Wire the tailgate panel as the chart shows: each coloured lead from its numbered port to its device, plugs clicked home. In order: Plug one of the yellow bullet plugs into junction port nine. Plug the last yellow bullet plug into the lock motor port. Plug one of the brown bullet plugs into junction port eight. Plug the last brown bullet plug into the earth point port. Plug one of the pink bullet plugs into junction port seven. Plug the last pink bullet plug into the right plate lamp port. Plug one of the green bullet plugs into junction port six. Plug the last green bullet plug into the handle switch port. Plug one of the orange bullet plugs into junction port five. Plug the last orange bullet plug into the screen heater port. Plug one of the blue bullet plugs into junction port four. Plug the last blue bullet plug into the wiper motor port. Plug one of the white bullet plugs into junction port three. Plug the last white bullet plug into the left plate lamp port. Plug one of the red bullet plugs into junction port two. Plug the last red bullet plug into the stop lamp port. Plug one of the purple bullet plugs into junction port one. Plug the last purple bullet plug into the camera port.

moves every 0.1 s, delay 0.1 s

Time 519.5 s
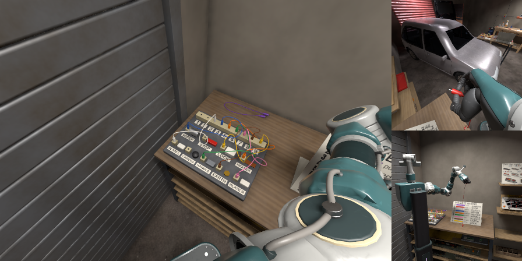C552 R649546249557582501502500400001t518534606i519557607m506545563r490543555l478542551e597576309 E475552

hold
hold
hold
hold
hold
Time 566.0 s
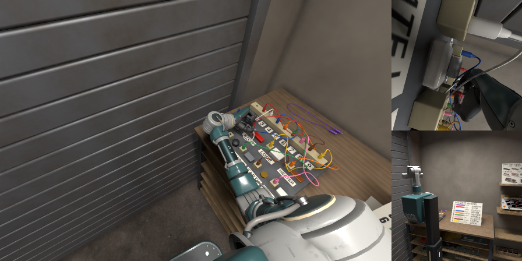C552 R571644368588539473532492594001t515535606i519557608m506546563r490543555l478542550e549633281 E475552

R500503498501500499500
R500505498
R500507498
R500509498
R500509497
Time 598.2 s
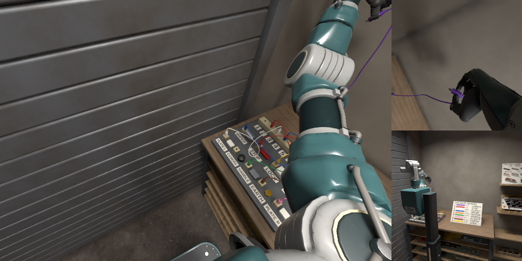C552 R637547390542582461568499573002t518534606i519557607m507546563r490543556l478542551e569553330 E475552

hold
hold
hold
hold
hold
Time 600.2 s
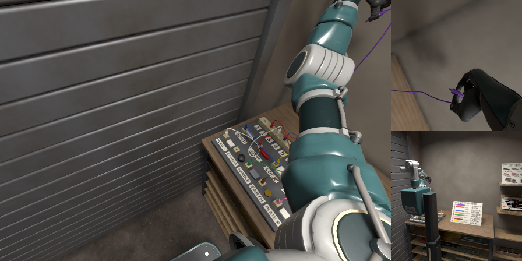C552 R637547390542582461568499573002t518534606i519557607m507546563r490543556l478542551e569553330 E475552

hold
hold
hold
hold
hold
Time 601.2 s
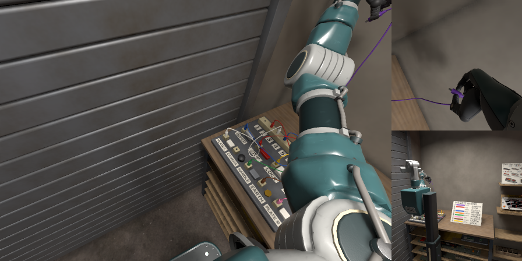C552 R637547390542582461568499573002t518534606i519557607m507546563r490543556l478542551e569553330 E475552

hold
hold
hold
hold
hold
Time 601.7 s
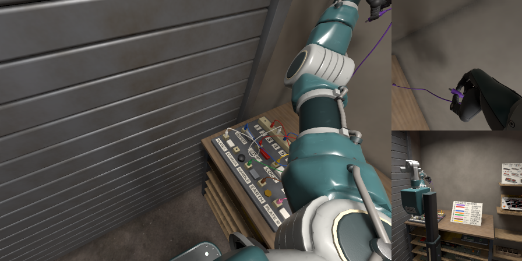C552 R637547390542582461568499573002t518534606i519557607m507546563r490543556l478542551e569553330 E475552

hold
hold
hold
hold
hold
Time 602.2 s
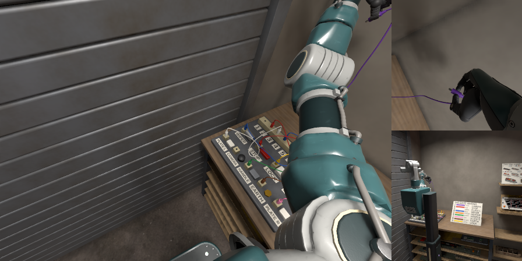C552 R637547390542582461568499573002t518534606i519557607m507546563r490543556l478542551e569553330 E475552

hold
hold
hold
hold
hold
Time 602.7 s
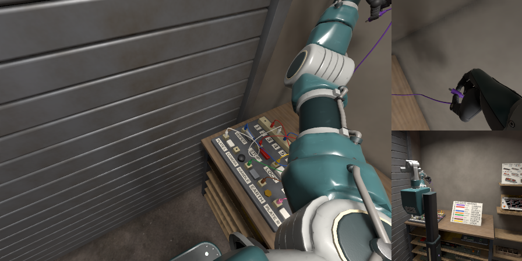C552 R637547390542582461568499573002t518534606i519557607m507546563r490543556l478542551e569553330 E475552

hold
hold
hold
hold
hold
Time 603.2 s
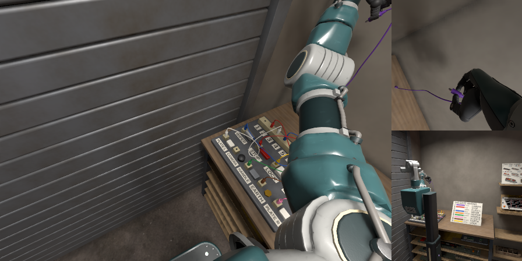C552 R637547390542582461568499573002t518534606i519557607m507546563r490543556l478542551e569553330 E475552

hold
hold
hold
hold
hold
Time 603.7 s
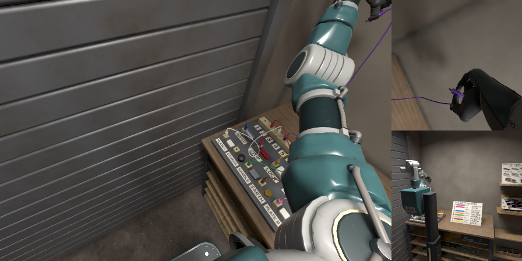C552 R637547390542582461568499573002t518534606i519557607m507546563r490543556l478542551e569553330 E475552

hold
hold
hold
hold
hold
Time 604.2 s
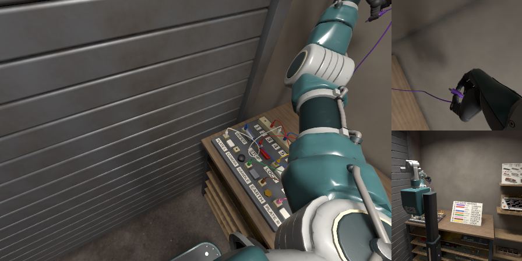C552 R637547390542582461568499573002t518534606i519557607m507546563r490543556l478542551e569553330 E475552

hold
hold
hold
hold
hold
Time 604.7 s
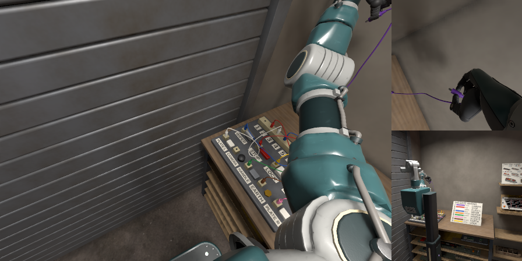C552 R637547390542582461568499573002t518534606i519557607m507546563r490543556l478542551e569553330 E475552

hold
hold
hold
hold
hold
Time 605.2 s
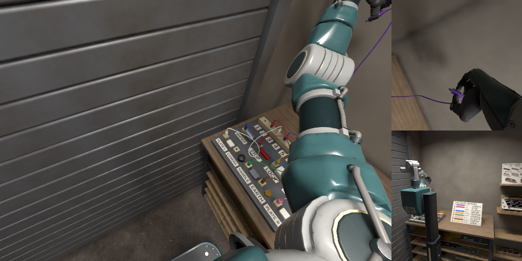C552 R637547390542582461568499573002t518534606i519557607m507546563r490543556l478542551e569553330 E475552

hold
hold
hold
hold
hold
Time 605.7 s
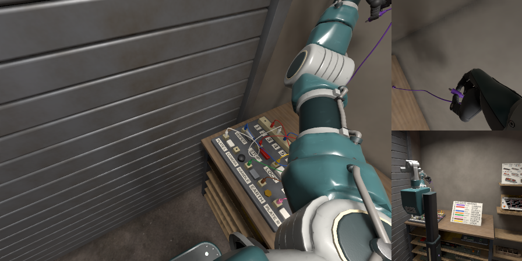C552 R637547390542582461568499573002t518534606i519557607m507546563r490543556l478542551e569553330 E475552

hold
hold
hold
hold
hold
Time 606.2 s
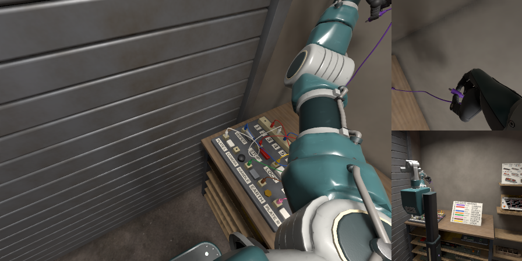C552 R637547390542582461568499573002t518534606i519557607m507546563r490543556l478542551e569553330 E475552

hold
hold
hold
hold
hold
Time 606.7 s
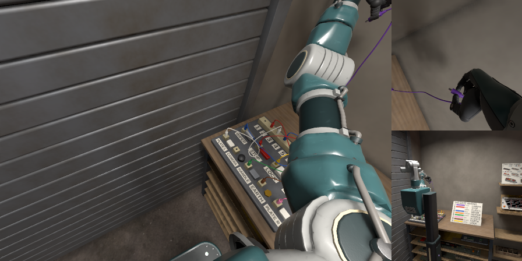C552 R637547390542582461568499573002t518534606i519557607m507546563r490543556l478542551e569553330 E475552

hold
hold
hold
hold
hold
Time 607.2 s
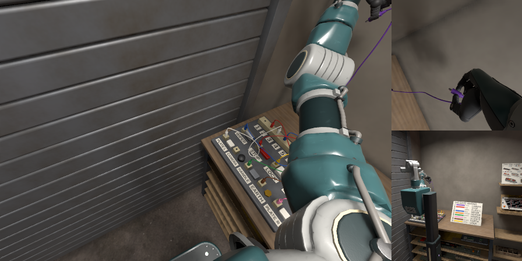C552 R637547390542582461568499573002t518534606i519557607m507546563r490543556l478542551e569553330 E475552

hold
hold
hold
hold
hold
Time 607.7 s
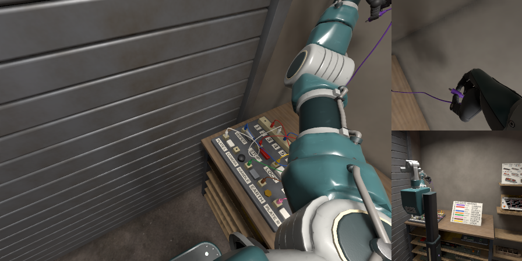C552 R637547390542582461568499573002t518534606i519557607m507546563r490543556l478542551e569553330 E475552

hold
hold
hold
hold
hold
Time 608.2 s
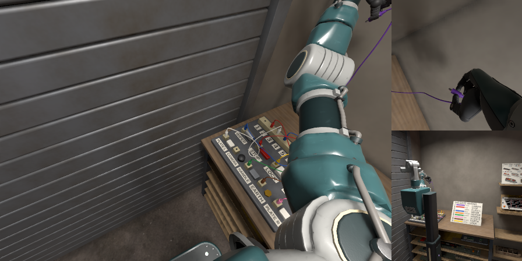C552 R637547390542582461568499573002t518534606i519557607m507546563r490543556l478542551e569553330 E475552

hold
hold
hold
hold
R501502499
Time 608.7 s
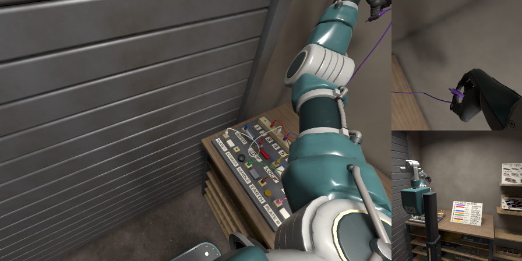C552 R637547390542582461568499573002t518534606i519557607m507546563r490543556l478542551e569553330 E475552

R503504501
R504506502
R504506502
R504506502
R504505502500500500500
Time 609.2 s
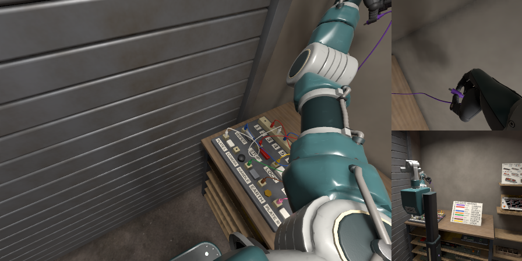C552 R640551392542582461568500573002t518534606i519557607m507546563r490543556l478542551e570551330 E475552

R503505502
R503506502
R504506502500500500500
R504506501
R504505501
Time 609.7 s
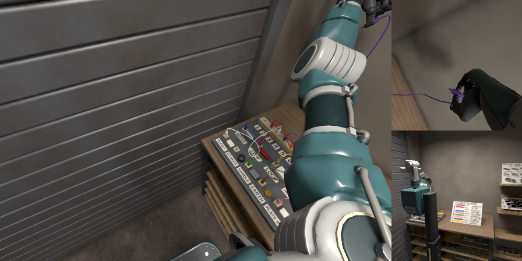C552 R642554395542582461568500573002t518534606i519557607m507546563r490543556l478542551e572548329 E475552

R503506501
R504506502
R503506500500500500500
R499505492
R494506482499500499500
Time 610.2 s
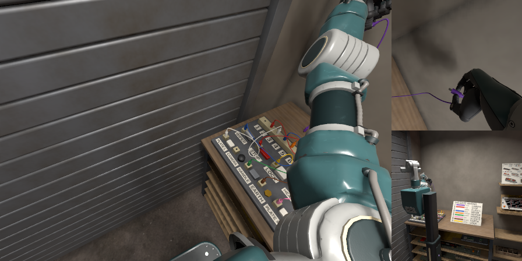C552 R644557396541582460569501573002t518534606i519557607m507546563r490543556l478542551e573547328 E475552

R489508474499499498500
R487510469498499497500t501508497i502491495
R485512463497499497500t501510496i502490494e495552494
R484513459497500497500t501512495i502488493
R482515455496500497500t502514494i503487492
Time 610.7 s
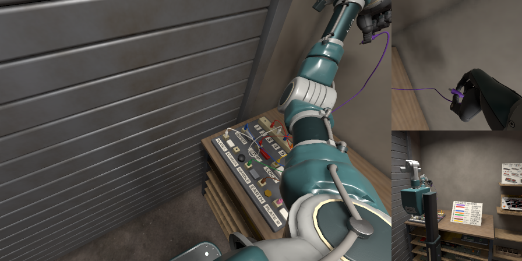C552 R638563381546579459567499574001t518535606i520557607m507546563r490543556l478542551e570576327 E475552

R481516454496499497500t503515493i502485490
R481519454496499496500t504515492i500485489
R479523456496499496500e482544483
R478530462495499496500e468543485
R476536469495498496500e464542482
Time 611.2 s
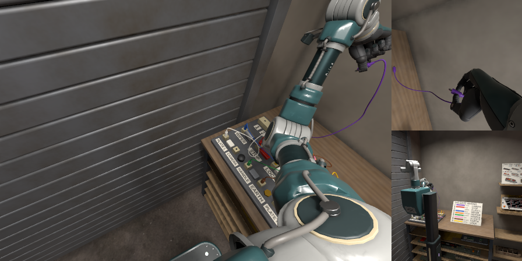C552 R628574359553573456565499576001t518535606i519557607m507546563r490543556l478542551e563601318 E475552

R477538476495498496500e474540476
R480537480495498496500e482536472
R484532484496498496500
R487526487497498497500
R489519490498499498500t502511495i503488492m500500499
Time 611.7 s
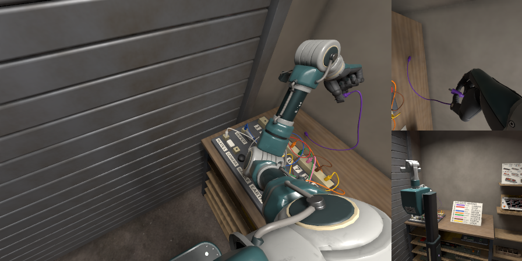C552 R620591350560566454561500579001t518535606i519557607m507546563r490543556l478542551e553618305 E475552

R492513493498499499500t502506498i502492495
R496506496t501505498i501493495
R498502498
hold
hold
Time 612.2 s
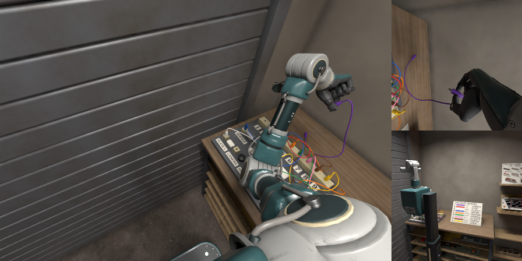C552 R618595348561564453561501580002t518534606i519557607m507546562r490543556l478542551e551621301 E475552

hold
hold
hold
hold
hold
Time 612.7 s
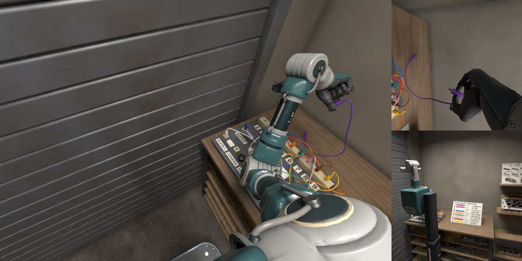C552 R618595348560564453561501580002t518534606i519557607m507546562r490543556l478542551e551621301 E475552

hold
R499500499
R498503502500500499500
R495507506500499498500
R492513511499498498500
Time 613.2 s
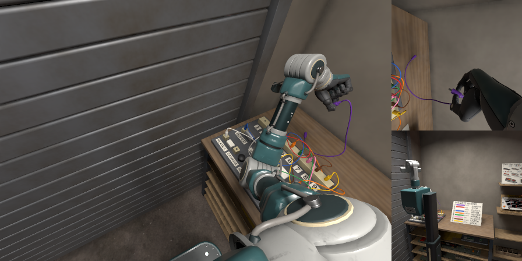C552 R617597350561564453560500580002t518534606i519557607m507546562r490543556l478542551e551622301 E475552

R490518515498497498500
R487525520498496497500
R484530524498495496500
R483532526498495496500
R483531527498495496500
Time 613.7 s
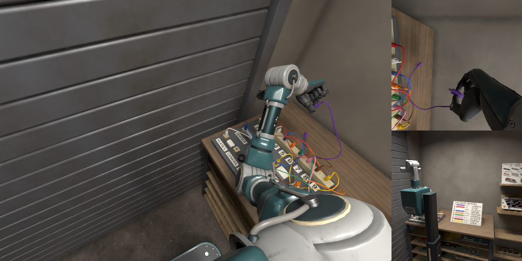C552 R611610361568558456555500584002t518534606i519557607m507546562r490543556l478542551e547625297 E475552

R483531527498495496500
R483530527498495496500
R482530527498495496500t501507497i501494496m500500501
R481529527499494496500
R482527526499494496500t501508497i501493496
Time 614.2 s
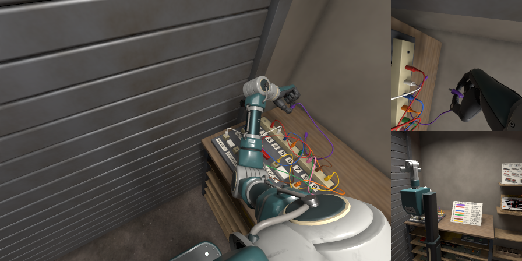C552 R602626376576551460547500588002t518534606i519557607m507546563r490543556l478542551e544625297 E475552

R483524524499495496500t502510496i502491495
R486520521499496497500t501508497i501493496
R487517517499496498500t501507497
R490512512
R493510508500498499500
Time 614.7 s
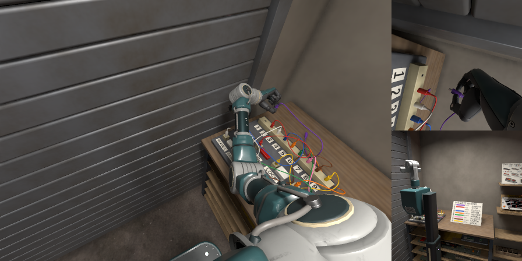C552 R596636387581546464541500591002t518535606i519557607m507546563r490543556l478542551e542623300 E475552

R495505505
R497502502
hold
R499500499
hold
hold
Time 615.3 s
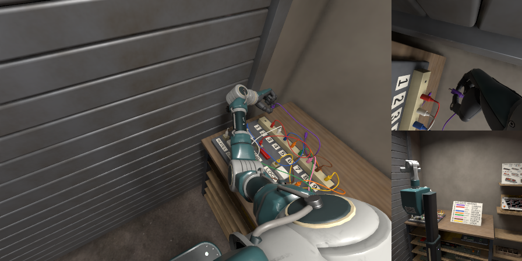C552 R594638389582546465540499592002t518535606i519557607m507546563r490543556l478542551e542622301 E475552

R499505499498500497500
R499513498497500495500
R499519498495500493500
R499522498495500493500
R498523499494500492500
